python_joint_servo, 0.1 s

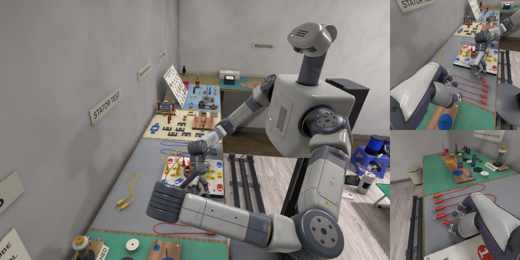R joints 33 19 -57 96 64 -55 18, 427 107 42, -44 43 -79, 71 71 0, 8, tips 15 30 124, 15 64 125, 6 44 74, -10 40 66, -22 39 59. L joints 58 53 -43 76 112 -93 -30, 527 294 227, -43 -25 -87, -51 86 0, 8, tips 15 -30 125, 15 -63 125, 6 -43 74, -10 -40 66, -22 -39 60. Torso joints 718. Base. Camera 550 777 744, -9 -87 -48, -100 9 3
right.servo_j([0.580, 0.324, -0.986, 1.674, 1.124, -0.962, 0.309])
right.gripper.move(0.008)
right.move_thumb(0.015, 0.030, 0.124)
right.move_index(0.015, 0.064, 0.125)
right.move_middle(0.006, 0.044, 0.074)
right.move_ring(-0.010, 0.040, 0.066)
right.move_little(-0.022, 0.039, 0.059)
left.servo_j([1.016, 0.929, -0.755, 1.330, 1.959, -1.627, -0.520])
left.gripper.move(0.008)
left.move_thumb(0.015, -0.030, 0.125)
left.move_index(0.015, -0.063, 0.125)
left.move_middle(0.006, -0.043, 0.074)
left.move_ring(-0.010, -0.040, 0.066)
left.move_little(-0.022, -0.039, 0.060)
torso.move(0.718)
base.move(0.000, 0.000, 0.000)

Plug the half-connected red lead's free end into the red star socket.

right.servo_j([0.550, 0.306, -1.006, 1.649, 1.096, -0.928, 0.295])
right.gripper.move(0.009)
right.move_thumb(0.015, 0.030, 0.125)
right.move_little(-0.021, 0.039, 0.059)
left.move_index(0.015, -0.064, 0.126)
left.move_middle(0.006, -0.043, 0.075)
left.move_ring(-0.010, -0.041, 0.066)
left.move_little(-0.021, -0.039, 0.060)
